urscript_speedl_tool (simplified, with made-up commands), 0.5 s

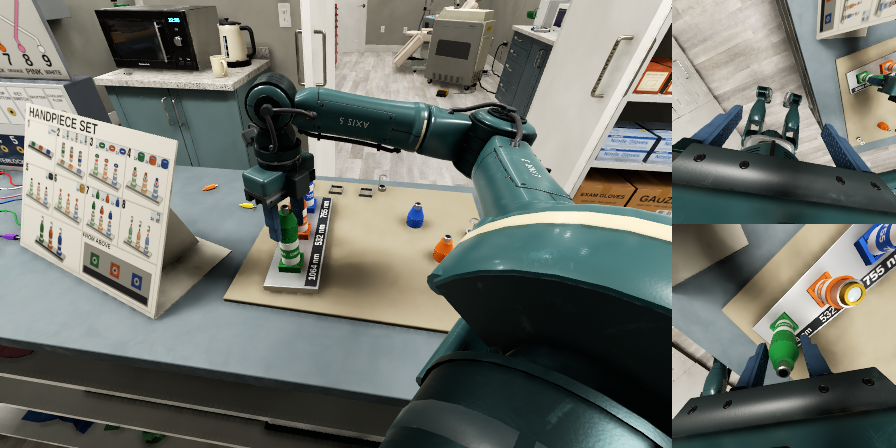R -85 333 422, -1 100 0, 59 1 81, 45. L -241 54 129, 0 100 0, 68 0 73, 110. Base. Head -47 38. Camera 456, 0 62 79, 100 0 0

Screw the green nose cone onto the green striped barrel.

right: speedl(in_tool([0.000, 0.000, 0.000, 0.00, 0.00, -0.08]), a=5)
right: rq_move(198)
left: speedl(in_tool([0.000, 0.000, 0.000, 0.00, 0.00, 0.00]), a=5)
left: rq_move(0)
set_base([0.000, 0.000, 0.000])
set_head([0.00, 0.00])
